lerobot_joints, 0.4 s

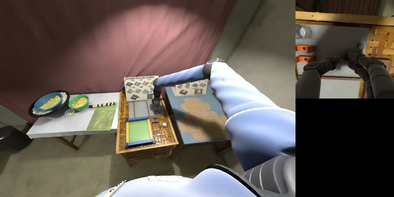R joints 84 28 -121 80 -55 0 -36, 820 -216 45, 0 0 -100, -100 1 0, 20, tips 0 -22 176, 15 20 178, -15 20 178. Torso joints 873. Base. Camera 139 -18 936, 69 -11 -72, -16 -99 0
{"j1.pos": 83.8, "j2.pos": 28.1, "j3.pos": -121.3, "j4.pos": 79.9, "j5.pos": -55.4, "j6.pos": 0.1, "j7.pos": -35.8, "grip.pos": 13, "thumb_x.pos": 0.0, "thumb_y.pos": -22.2, "thumb_z.pos": 176.4, "index_x.pos": 15.2, "index_y.pos": 20.3, "index_z.pos": 178.0, "middle_x.pos": -15.2, "middle_y.pos": 20.2, "middle_z.pos": 178.4, "t1.pos": 873.2, "forward.pos": 0.0, "left.pos": 0.0, "turn_left.pos": 0.0}

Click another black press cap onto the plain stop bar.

{"j1.pos": 82.9, "j2.pos": 27.9, "j3.pos": -121.4, "j4.pos": 79.1, "j5.pos": -54.6, "j6.pos": -0.3, "j7.pos": -36.2, "grip.pos": 13, "thumb_x.pos": 0.0, "thumb_y.pos": -22.3, "thumb_z.pos": 176.3, "index_x.pos": 15.2, "index_y.pos": 20.2, "index_z.pos": 178.1, "middle_x.pos": -15.2, "middle_y.pos": 20.4, "middle_z.pos": 178.5, "t1.pos": 873.2, "forward.pos": 0.0, "left.pos": 0.0, "turn_left.pos": 0.0}
